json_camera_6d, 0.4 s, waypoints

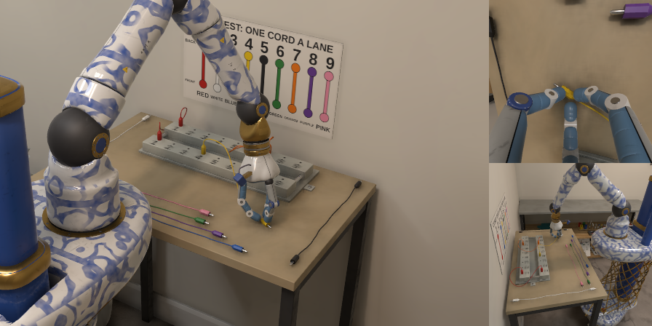R 43 119 1667, 10 95 28, -52 -19 83, 13, tips 0 -16 146, 12 7 145, -12 7 145. Base. Camera 940, 5 -87 -49
{"arm": {"position": [0.043, 0.119, 1.667], "rotation": [-0.846, 0.229, -0.482, -0.524, -0.193, 0.829], "gripper": 0.013, "thumb": [0.000, -0.016, 0.146], "index": [0.012, 0.007, 0.145], "middle": [-0.012, 0.007, 0.145]}, "base": [0.000, 0.000, 0.000]}

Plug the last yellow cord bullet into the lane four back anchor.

{"arm": {"position": [0.045, 0.126, 1.665], "rotation": [-0.846, 0.224, -0.485, -0.519, -0.136, 0.844], "gripper": 0.020, "thumb": [0.000, -0.018, 0.147], "index": [0.016, 0.009, 0.147], "middle": [-0.016, 0.009, 0.147]}, "base": [0.000, 0.000, 0.000]}
